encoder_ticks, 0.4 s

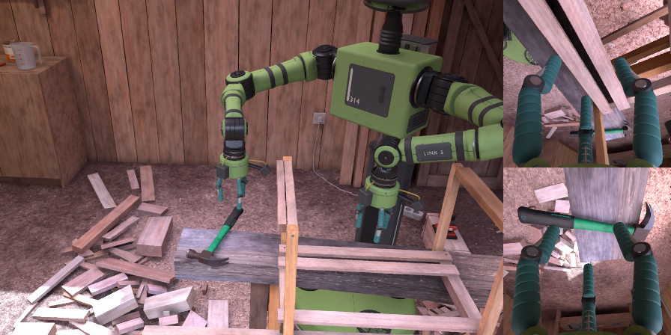R joints 75 33 -86 84 78 -83 71, 528 -153 140, 2 2 -100, 34 94 2, 69. L joints 99 59 -119 128 81 -71 24, 365 224 162, 0 0 -100, 71 71 0, 68. Torso joints 712. Camera 1226 660 833, -60 -64 -48, -74 68 2
2900,2426,1069,3007,2934,1105,2857,69,3180,2722,699,3508,2969,1240,2325,68,712

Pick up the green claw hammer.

2855,2259,1086,2646,2911,1186,2811,69,3179,2721,699,3508,2969,1240,2326,68,712
